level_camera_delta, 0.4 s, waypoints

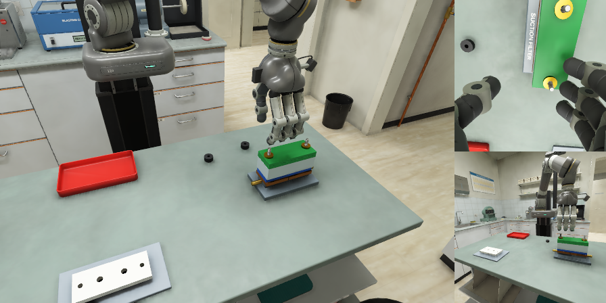R 117 370 610, -1 100 1, 42 1 -91, 72, tips 0 -49 176, 30 47 178, 0 47 178, -30 47 178. Base. Camera 545, 1 60 80, 100 -2 0

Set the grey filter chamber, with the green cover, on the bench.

R546501481499505499501t500500500i500500500m500500500r500500500 B500500500
